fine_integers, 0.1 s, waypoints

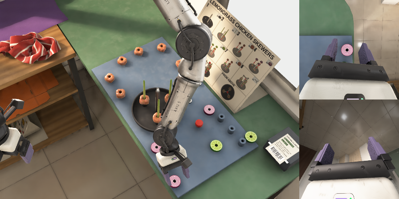R 598 20 396, 0 0 -100, 0 100 0, 94. L 489 477 87, 56 32 -76, 50 -87 0, 59. Base. Camera 917 436 1219, -54 -7 -84, -13 99 0
59796,1964,39618,-1,-31414,-9,9400,48926,47737,8659,-26984,-7221,-9850,5893,0,0,0

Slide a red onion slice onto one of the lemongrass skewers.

59789,1950,39617,1,-31414,-6,9400,48430,47672,6159,-26951,-7291,-9845,5893,-33,27,-10
